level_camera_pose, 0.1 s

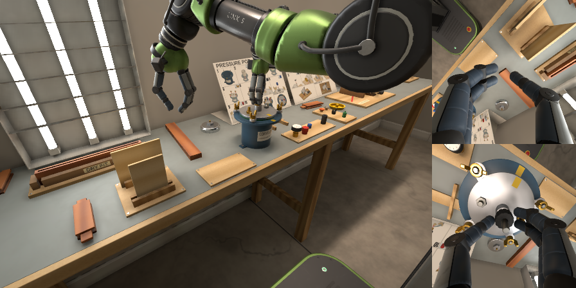R 147 247 750, -3 100 -9, -42 -9 -90, 31, tips 0 -24 146, 12 24 146, -12 24 147. L -112 185 533, 0 100 0, -97 0 25, 19, tips 0 18 145, 12 -18 147, -12 -17 147. Base. Camera 428, -2 50 87, 100 4 0
R537562437497600491458491410031t500500500i500500500m500500500 L472546383500600500403500525019t500500500i500500500m500500500 B500500500

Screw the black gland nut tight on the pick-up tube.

R537562438501600491514491401033t500498500m500501500
